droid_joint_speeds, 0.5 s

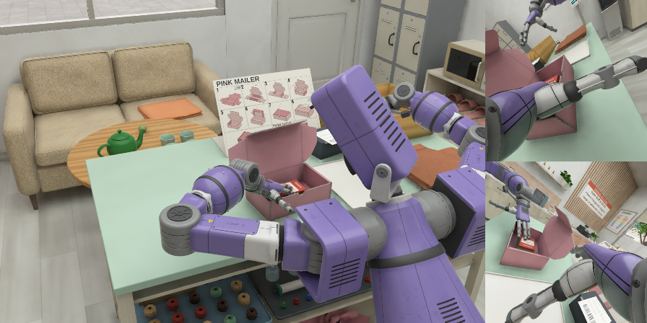R joints 136 58 -86 75 133 -66 -52, 614 -239 974, 14 29 -95, 41 85 32, 96, tips 67 -30 103, 25 130 110, 4 134 115, -16 131 108. L joints 130 64 -92 121 97 -50 -9, 479 124 846, 4 -5 -100, -43 90 -6, 96, tips 122 -2 32, 26 -142 99, 3 -156 98, -19 -145 98. Torso joints 256. Base. Camera -591 642 1679, 81 -32 -48, -37 -93 -1

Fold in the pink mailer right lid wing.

[-0.13, -0.31, -0.09, -0.52, 0.04, -0.14, -0.37, 0.00, 0.028, 0.007, -0.018, 0.002, 0.016, -0.018, 0.000, 0.018, -0.009, 0.000, 0.010, -0.007, -0.01, 0.00, 0.00, 0.00, 0.00, 0.01, 0.00, 0.00, 0.000, 0.000, 0.000, 0.000, 0.000, 0.000, 0.009, 0.001, 0.001, 0.009, -0.001, -0.001, 0.003, 0.000, 0.000, 0.000]
